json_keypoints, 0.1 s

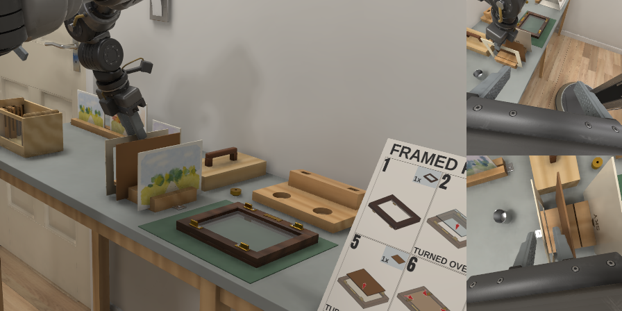R 669 -114 138, 41 -16 -90, -37 -93 0, 30. L 506 125 303, -7 -81 -58, -98 15 -9, 110. Camera -574 -896 525, 88 38 -29, 41 -91 4
{"right": {"points": [619.2, -95.0, 245.9, 677.9, -91.2, 138.4, 659.7, -137.5, 138.3]}, "left": {"points": [514.9, 221.7, 372.8, 442.1, 134.7, 296.9, 570.0, 114.6, 308.7]}}

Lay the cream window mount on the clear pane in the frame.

{"right": {"points": [622.5, -96.7, 236.1, 677.0, -106.8, 129.2, 669.6, -125.4, 129.1]}, "left": {"points": [514.8, 221.7, 372.8, 442.0, 134.7, 296.9, 569.9, 114.6, 308.7]}}
